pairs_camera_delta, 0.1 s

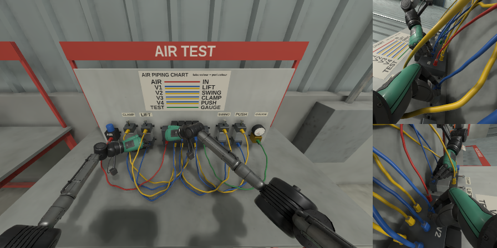R -69 80 688, 1 20 98, -100 1 0, 2, tips 20 34 124, 16 56 125, 7 45 63, -10 43 56, -22 42 51. L -223 128 707, 29 20 94, -88 43 18, 1, tips 14 -34 125, 17 -55 126, 7 -45 63, -10 -43 56, -22 -42 51. Base. Head 0 30. Camera 1396, 0 -84 -54

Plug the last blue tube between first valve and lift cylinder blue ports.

R: position x=+2 y=-4 z=+10 rotation rx=+0.3 ry=+0.2 rz=+0.2 grip=-2 thumb thumb_x=-2 thumb_y=+29 thumb_z=-13 index index_x=+6 index_y=-29 index_z=-16 middle middle_x=+0 middle_y=+0 middle_z=+0 ring ring_x=+0 ring_y=+0 ring_z=+0 little little_x=+0 little_y=+0 little_z=+0 | L: position x=-1 y=-4 z=+16 rotation rx=+1.6 ry=-0.9 rz=-0.1 grip=-1 thumb thumb_x=+5 thumb_y=-37 thumb_z=-17 index index_x=+6 index_y=+34 index_z=-18 middle middle_x=+0 middle_y=+0 middle_z=+0 ring ring_x=+0 ring_y=+0 ring_z=+0 little little_x=+1 little_y=+1 little_z=+1 | base forward=+0 left=+0 turn_left=+0.0 | head pan=+0.2 tilt=-0.1
